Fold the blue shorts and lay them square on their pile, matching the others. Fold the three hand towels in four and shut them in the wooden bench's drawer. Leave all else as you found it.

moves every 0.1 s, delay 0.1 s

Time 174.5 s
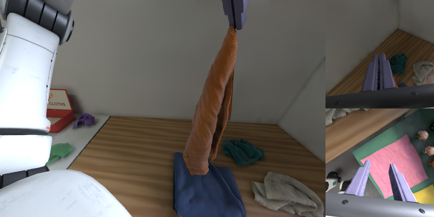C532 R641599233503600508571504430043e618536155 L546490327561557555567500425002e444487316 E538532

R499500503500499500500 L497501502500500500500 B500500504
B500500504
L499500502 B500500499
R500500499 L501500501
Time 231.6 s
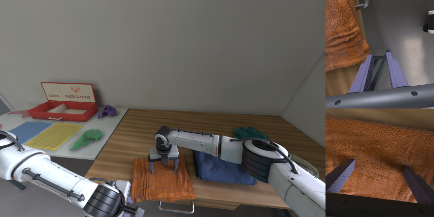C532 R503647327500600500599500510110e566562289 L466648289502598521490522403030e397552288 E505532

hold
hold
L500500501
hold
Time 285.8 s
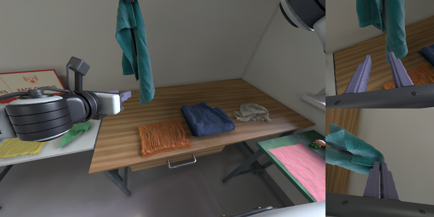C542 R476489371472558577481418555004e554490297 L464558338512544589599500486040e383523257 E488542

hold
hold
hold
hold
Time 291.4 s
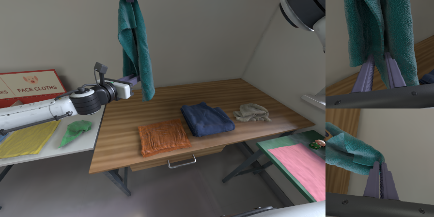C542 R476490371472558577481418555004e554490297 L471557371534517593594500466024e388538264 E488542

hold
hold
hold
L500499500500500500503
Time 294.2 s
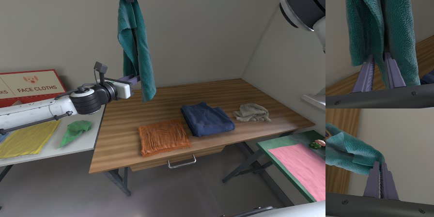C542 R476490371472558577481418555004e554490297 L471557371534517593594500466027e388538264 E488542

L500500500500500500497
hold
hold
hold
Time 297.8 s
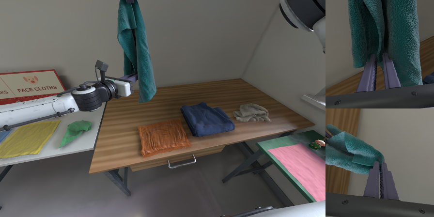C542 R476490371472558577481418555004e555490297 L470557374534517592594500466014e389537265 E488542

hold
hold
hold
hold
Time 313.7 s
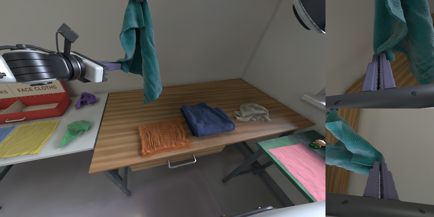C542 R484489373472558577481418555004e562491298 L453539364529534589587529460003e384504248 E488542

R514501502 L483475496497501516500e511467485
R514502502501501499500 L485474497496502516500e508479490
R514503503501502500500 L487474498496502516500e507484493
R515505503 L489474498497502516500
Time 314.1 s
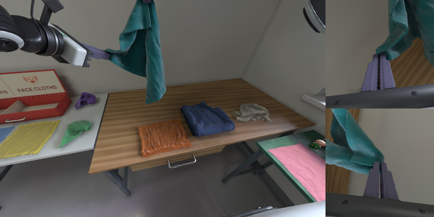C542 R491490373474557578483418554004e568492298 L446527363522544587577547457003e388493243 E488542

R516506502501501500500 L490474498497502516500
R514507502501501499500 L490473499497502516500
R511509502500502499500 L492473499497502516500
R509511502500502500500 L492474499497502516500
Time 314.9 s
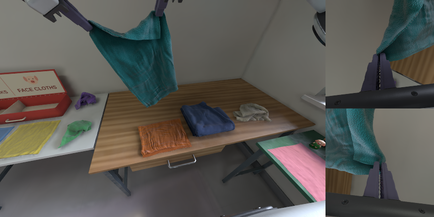C542 R499501375478555580486417553004e578497300 L440505362503558581545572447003e400481244 E488542

R498532499501502500500 L508478504498501515500
R499535499501502500500 L512481504498502514500
R498535499501502500500 L512482505498502514500
R498536498 L513482505498501513500
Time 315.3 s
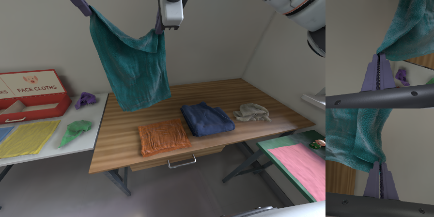C542 R498515374480554582488416552004e581503302 L444496364492561579527578443003e412476249 E488542

R498535498501502500500 L513483504498501512500
R499528499 L510486503498501510500
R499519499 L506490503499501508500
R499509500 L502495501
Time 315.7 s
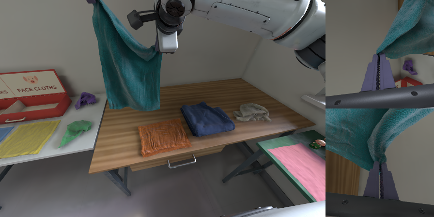C542 R497527374482553583489415552004e582508304 L449490365484562577514579440003e423474253 E488542

R499502500500501500500 L501498500
hold
hold
R501500500
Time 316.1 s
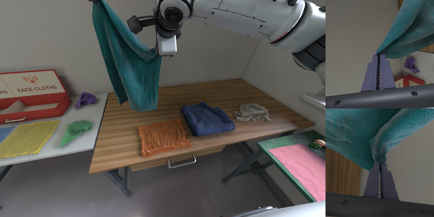C542 R497528374482553583489415552004e581508305 L449489365483561577513579440003e424474253 E488542

hold
hold
hold
hold
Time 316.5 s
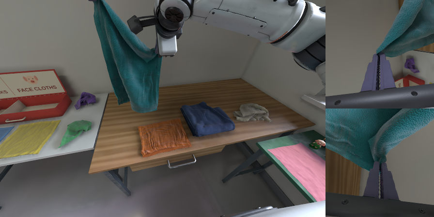C542 R497528374482553583489415552004e581508304 L449489365483561577513579440003e423474253 E488542

hold
hold
hold
hold
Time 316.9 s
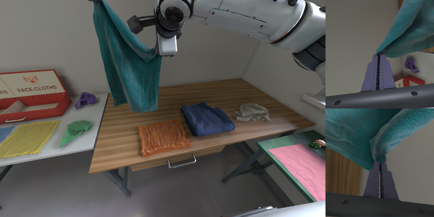C542 R497528374482553583489415552004e581508304 L449489365483561577513579440003e423474253 E488542

hold
hold
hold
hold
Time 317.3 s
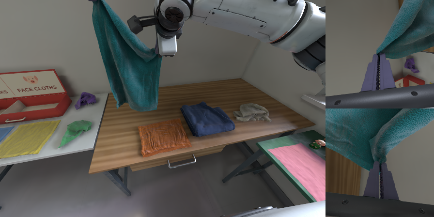C542 R497528374482553583489415552004e581508304 L449489365483561577513579440003e423474253 E488542

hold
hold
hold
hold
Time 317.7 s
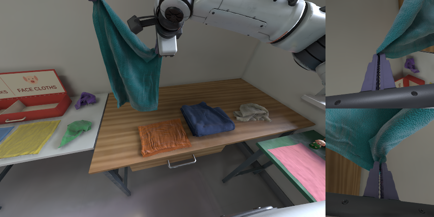C542 R497528374482553583489415552004e581508304 L449489365483561577513579440003e423474253 E488542

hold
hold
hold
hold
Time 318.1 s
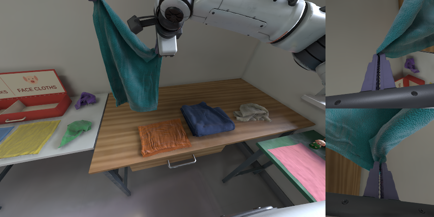C542 R497528374482553583489415552004e581508304 L449489365483561577513579440003e423474253 E488542

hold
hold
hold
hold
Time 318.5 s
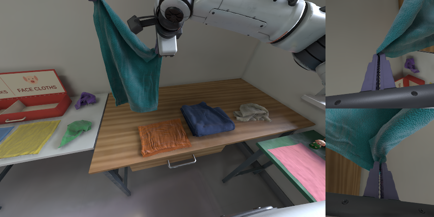C542 R497528374482553583489415552004e581508304 L449489365483561577513579440003e423474253 E488542

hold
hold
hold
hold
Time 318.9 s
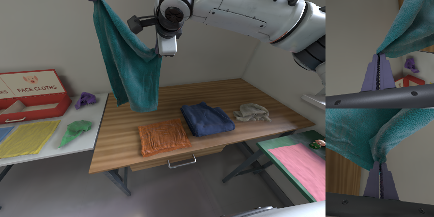C542 R497528374482553583489415552004e581508304 L449489365483561577513579440003e423474253 E488542

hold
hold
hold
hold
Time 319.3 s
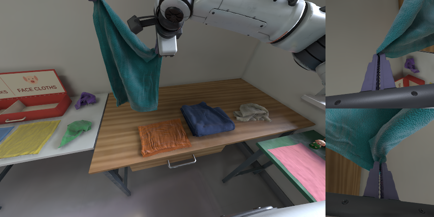C542 R497528374482553583489415552004e581508304 L449489365483561577513579440003e423474253 E488542

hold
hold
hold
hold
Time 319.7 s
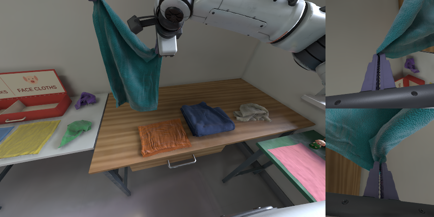C542 R497528374482553583489415552004e581508304 L449489365483561577513579440003e423474253 E488542

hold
R499501500
R495506498
R490511496e494500502
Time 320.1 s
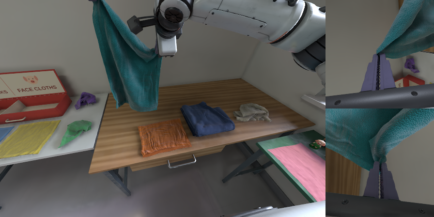C542 R496529373482553583489415552004e581509305 L449489365483561577513579440003e423474253 E488542

R485518495e490501503
R482522493
R480524492
R479522493
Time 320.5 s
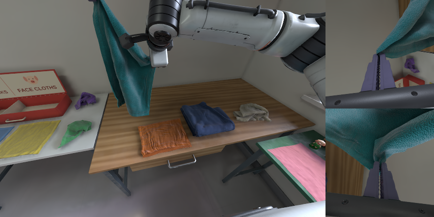C542 R488539370482553583489415552004e575510307 L449490365483561577513579440003e423474253 E488542

R480520493500500505500
R481516493499501511500
R483513494499501514500
R484511495498501515500
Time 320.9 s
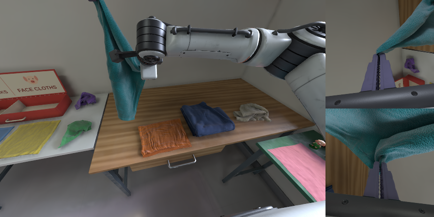C542 R481546368477551583501415553004e571516309 L449490365483561577513579440003e423474253 E488542

R484510495498501515500
R485508496498502515500
R488507496499502512500
R492505497499501508532
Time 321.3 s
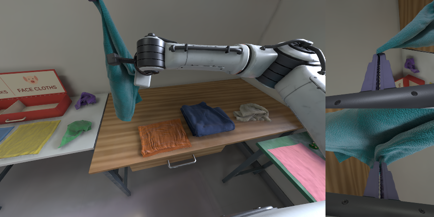C542 R474549366468548582520419555004e571522310 L449490365483561577513579440003e423474253 E488542

hold
R499501500500500502500
hold
hold
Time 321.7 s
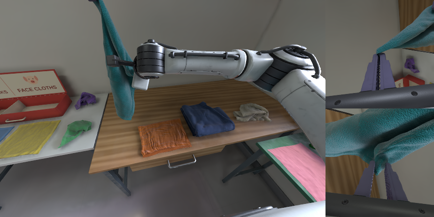C542 R473550366466547582523420555036e571524311 L449490365483561577513579440003e423474253 E488542

hold
hold
hold
hold
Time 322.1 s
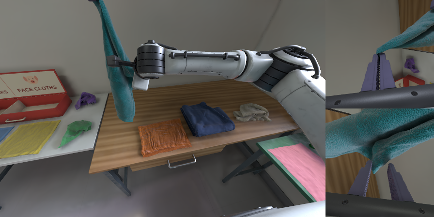C542 R473550366466547582523420555036e571524311 L449489365483561577513579440003e423474253 E488542

R503498495499501504500
R507497490497501508500e514500498
R511495484496501512500
R513494481495502515500
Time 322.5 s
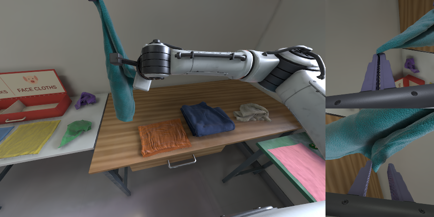C542 R476548361462546581532425557036e576524310 L449489365484561577513579440003e423474253 E488542

R513495480494502517500
R512496481494502517500
R509498482494502517500
R506500483494502517500
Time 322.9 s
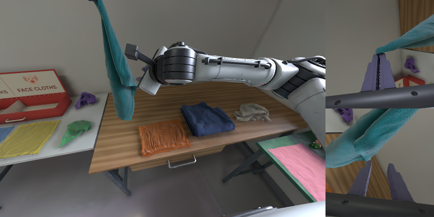C542 R481547353454542578552441562036e586530308 L449489365484561577513579440003e423474253 E488542

R504502484494502517500
R502505485494502517500
R501506486495501517500
R501507486495501517500e512519494
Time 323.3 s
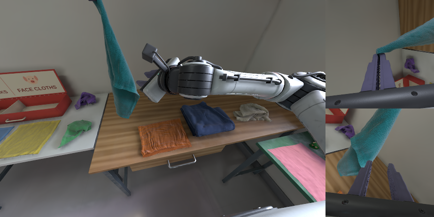C542 R482549346446535576566462565036e592539306 L449489365484561577513579440003e423474253 E488542

R501508486495502517500 Le501498499
R501509487494502516500
R501509487494501517500
R501509487495501516500
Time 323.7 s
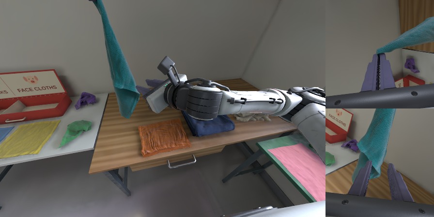C541 R483552340439527575574486565036e597548303 L449489365484561577513579440003e424474253 E488542

R501506490496502513500
R500504493497501509500
R500502496
R501501499500500501500
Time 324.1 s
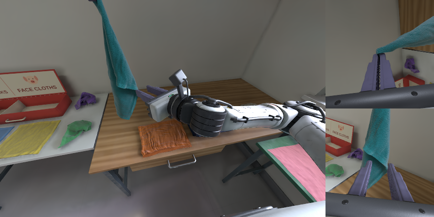C542 R483554337437522575576500564036e598555300 L449489365483561577513579440003e424474253 E488542

R500500500
hold
hold
hold
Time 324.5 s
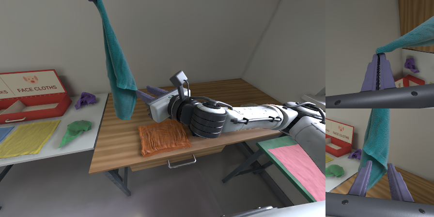C542 R483554337437521575577500564036e598555300 L449490365483561577513579440003e424474253 E488542

hold
hold
hold
hold
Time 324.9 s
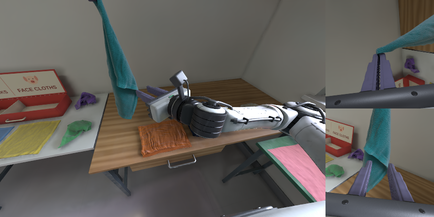C542 R483554337437521575577500564036e598555300 L449490365483561577513579440003e424474253 E488542

hold
hold
hold
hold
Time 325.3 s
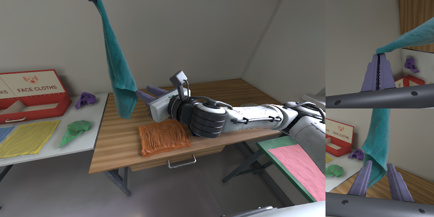C542 R483554337437521575577500564036e598555300 L449489365483561577513579440003e424474253 E488542

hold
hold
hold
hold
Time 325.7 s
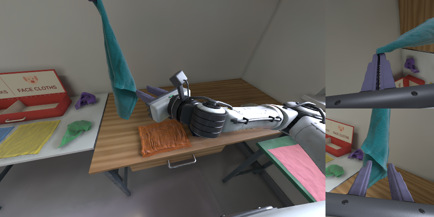C542 R483554337437521575577500564036e598555300 L449489365483561577513579440003e424474253 E488542

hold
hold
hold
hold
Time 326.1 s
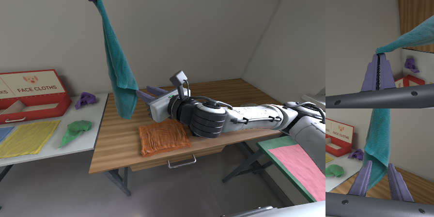C542 R483554337437521575577500564036e598555300 L449489365483561577513579440003e424474253 E488542

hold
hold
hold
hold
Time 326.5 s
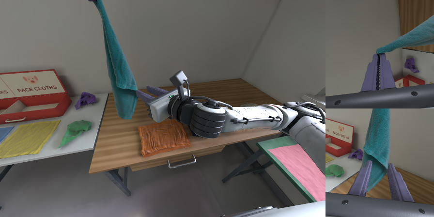C542 R483554337437521575577500564036e598555300 L449489365483561577513579440003e424474253 E488542

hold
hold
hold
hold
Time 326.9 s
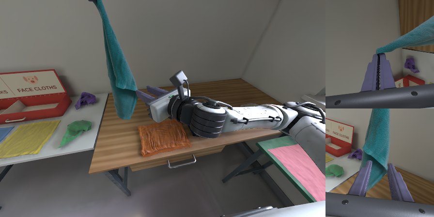C542 R483554337437521575577500564036e598555300 L449489365483561577513579440003e424474253 E488542

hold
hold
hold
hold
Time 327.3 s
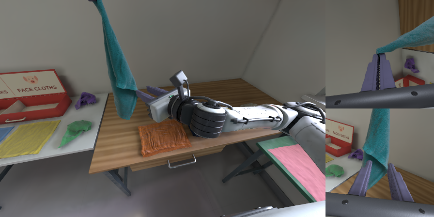C542 R483554337437521575577500564036e598555300 L449489365483561577513579440003e424474253 E488542

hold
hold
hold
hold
